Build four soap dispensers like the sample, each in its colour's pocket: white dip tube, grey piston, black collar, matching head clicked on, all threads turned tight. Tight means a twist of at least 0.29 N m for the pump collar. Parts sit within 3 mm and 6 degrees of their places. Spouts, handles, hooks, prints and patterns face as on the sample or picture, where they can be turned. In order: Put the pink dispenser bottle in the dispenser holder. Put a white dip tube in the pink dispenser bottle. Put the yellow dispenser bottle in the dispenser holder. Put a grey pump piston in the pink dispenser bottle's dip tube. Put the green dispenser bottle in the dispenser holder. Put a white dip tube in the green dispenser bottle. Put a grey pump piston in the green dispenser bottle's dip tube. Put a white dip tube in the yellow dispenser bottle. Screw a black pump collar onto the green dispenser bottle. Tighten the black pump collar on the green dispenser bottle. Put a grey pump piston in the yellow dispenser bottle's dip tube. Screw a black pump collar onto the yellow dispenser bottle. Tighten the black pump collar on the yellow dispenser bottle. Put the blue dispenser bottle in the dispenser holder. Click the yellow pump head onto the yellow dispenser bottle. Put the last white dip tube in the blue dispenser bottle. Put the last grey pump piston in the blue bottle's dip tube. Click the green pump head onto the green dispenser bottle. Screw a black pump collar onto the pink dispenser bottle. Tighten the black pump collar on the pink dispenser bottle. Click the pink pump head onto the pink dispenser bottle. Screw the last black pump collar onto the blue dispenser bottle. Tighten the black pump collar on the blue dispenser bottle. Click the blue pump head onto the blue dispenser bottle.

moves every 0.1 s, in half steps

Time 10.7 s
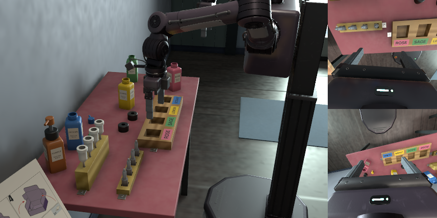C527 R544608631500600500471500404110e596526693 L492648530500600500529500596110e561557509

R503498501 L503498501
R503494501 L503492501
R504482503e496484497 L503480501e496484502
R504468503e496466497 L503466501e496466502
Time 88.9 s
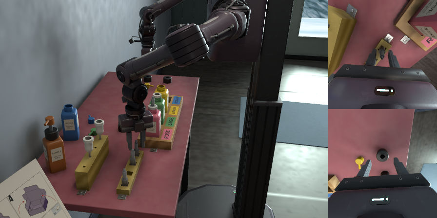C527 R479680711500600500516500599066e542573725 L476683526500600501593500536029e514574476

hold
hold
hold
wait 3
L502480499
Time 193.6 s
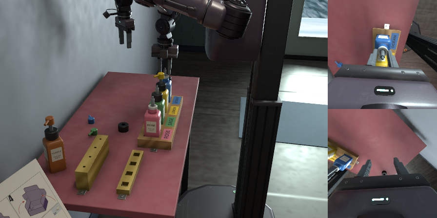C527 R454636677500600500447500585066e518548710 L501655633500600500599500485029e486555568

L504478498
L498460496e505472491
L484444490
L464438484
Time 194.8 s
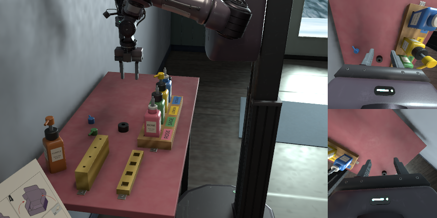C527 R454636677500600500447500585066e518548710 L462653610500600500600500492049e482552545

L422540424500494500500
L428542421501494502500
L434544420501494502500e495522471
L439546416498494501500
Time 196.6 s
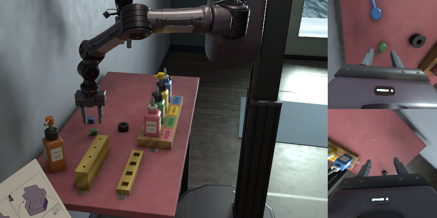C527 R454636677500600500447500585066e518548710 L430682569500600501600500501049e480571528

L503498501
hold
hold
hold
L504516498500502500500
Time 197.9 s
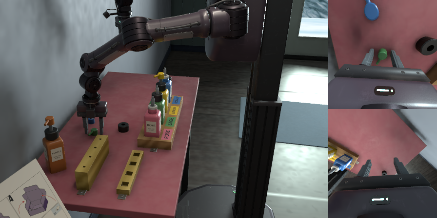C527 R454636677500600500447500585066e518548710 L430694570500600500600500499049e480582532

L504498498500500500465
hold
hold
hold
hold
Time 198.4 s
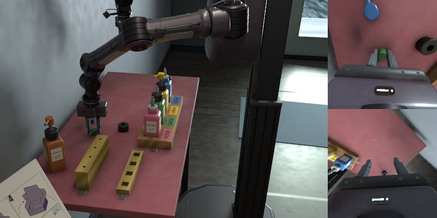C527 R454636677500600500447500585066e518548710 L430694570500600499600500499026e480582532

hold
hold
hold
L503480496
L504456498
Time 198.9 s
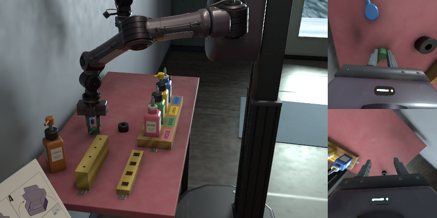C527 R454636677500600500447500585066e518548710 L431692570500600499600500499025e480581531

L513430500502504499500
L530412504500508500500
L548406508500512500500e507438464
L568408513500514500500e512438464
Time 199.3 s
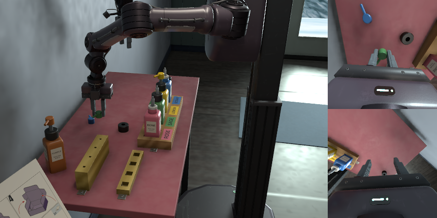C527 R454636677500600500447500585066e518548710 L436675571499600500600501493025e481569523

L581416517499516498500e514446465
L586424519499516498500e514454474
L592430521499518498500e514460478
L596434521499518498500e514464482
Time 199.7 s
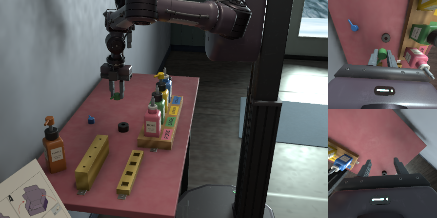C527 R454636677500600500447500585066e518548710 L457656577499600500598501479025e485557515

L598438521501518497500e514466487
L599442522501518497500e513464494
L602446525500516500500e513450509
L604452524500514500500e511452515
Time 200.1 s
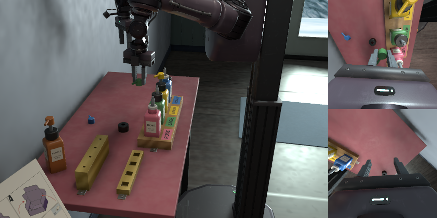C527 R454636677500600500447500585066e518548710 L479643582499600500594501467025e488548513

L596464521499512498500e505470515
L581480517499508498500e498488519
L557498513501506497500e495500518
L532510507
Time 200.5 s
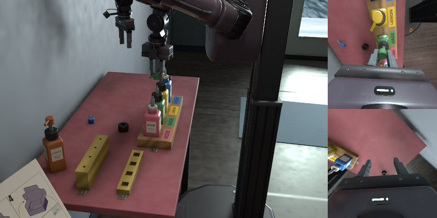C527 R454636677500600500447500585066e518548709 L494640586499600500592501461025e489543517

L516514501
L506510499500502500500
L504506498
hold
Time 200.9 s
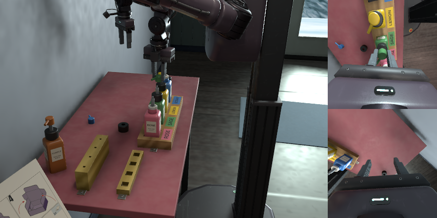C527 R454636677500600500447500585066e518548709 L495642586500600500592500460025e488545518

hold
hold
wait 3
L496502486
L491506476
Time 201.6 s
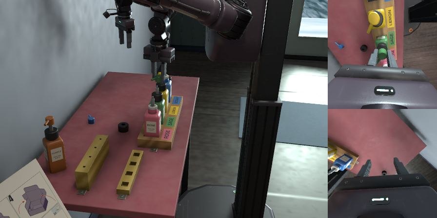C527 R454636677500600500447500585066e518548709 L494642585500600500592500460025e488545517

L493510481
L500510491
L501512497
L502514499
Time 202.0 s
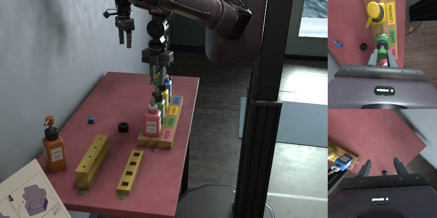C527 R454636677500600500447500585066e518548709 L493645583500600500592500460025e488547515

L502514499
L502514499
L504514498
L504516498
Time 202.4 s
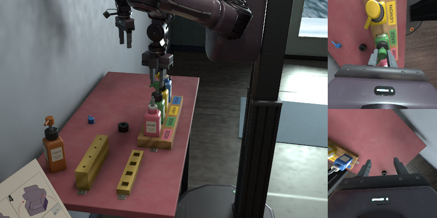C527 R454636677500600500447500585066e518548709 L493648583500600500592500460025e487549516

L501518497
L501522497
L502524499
hold
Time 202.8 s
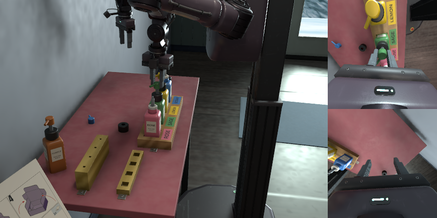C527 R455636677500600500447500585066e518548709 L493648583499600499592500460025e487549516

hold
hold
R496514506 L503512496
R489532514 L503502496502500499519
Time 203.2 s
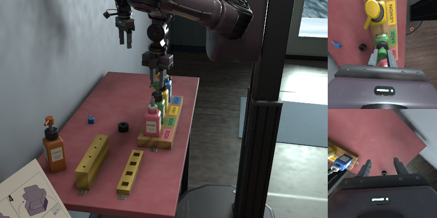C527 R454638677500600500447500585066e517548709 L493648583499600500592500460025e487549516

R482554524
R477570531 L504500498
R476584538 L504500498500500500500
R473590541e469556490
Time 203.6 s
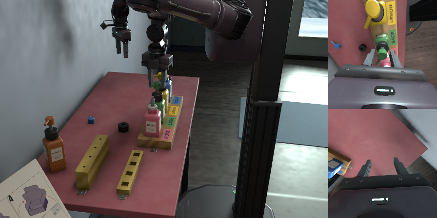C527 R448653684501600500447500585066e513555708 L493648583500600500592500460044e487549516

R473592541e468568488
R474592539e467566482
R476578533
R481562526 L504498498
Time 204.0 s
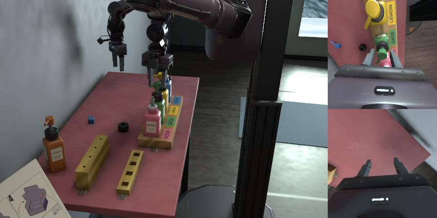C527 R442673693501600500447501585066e507568705 L493648583500600500592500460044e487548516

R488542517 L504482498
R492524511 L498462501
R496512506e489522492 L484448512500492500500
R499508503e496522495 L464446523500484500521e509472514
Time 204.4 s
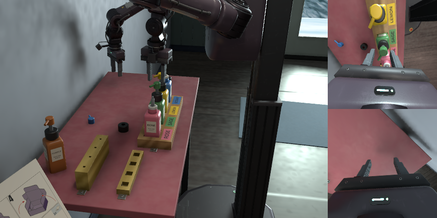C527 R439680696500600500447500585066e505573703 L491641584500600500593500462044e488545516

L435472530500478500500e498486529
L412502528500470500500e487508533
L406532506500464500500e482528519
L412552481500460500500e485536505
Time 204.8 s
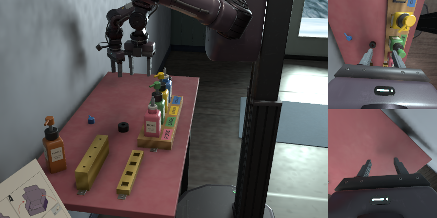C527 R439681697500600500447500585066e505574703 L474640589501600500599499483064e486545521

L430570464501458502500
L447582456501458502500
L465594459501460502500
L477600469501462502500
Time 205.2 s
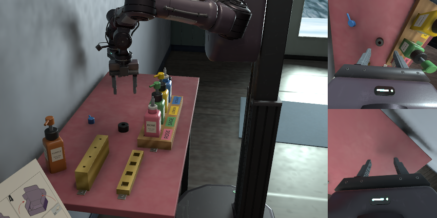C527 R439681696500600500447500585066e505574703 L461655582501600500599499511065e484557518

L488594479501468502500e488556508
L496582486500476500500
L499560494500484500500
L502540495501490502500
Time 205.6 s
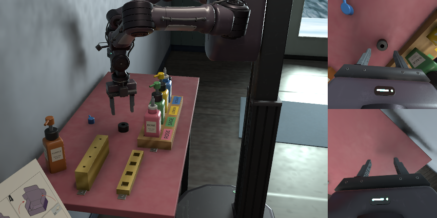C527 R439681697500600500447500585066e505574703 L459676578501600500594499534065e482568520

L503524496
L501516497500498500500
L501508497500498500500
hold
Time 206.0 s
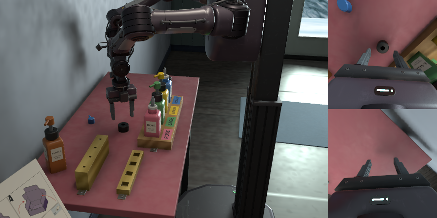C527 R439681697500600500447500585066e505574703 L458681578500600500593500537065e482571520

hold
L502498499
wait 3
R503496496
hold
